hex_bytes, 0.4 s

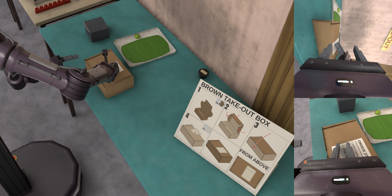R -214 1160 1175, -22 60 77, 95 -4 30, 21. L -347 1109 1151, 84 17 52, 15 -99 9, 70. Base. Camera 1254, 0 77 64, 100 0 0

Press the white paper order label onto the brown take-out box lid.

8308546C9800800800CF180C7FA81A8008008005D6800800800
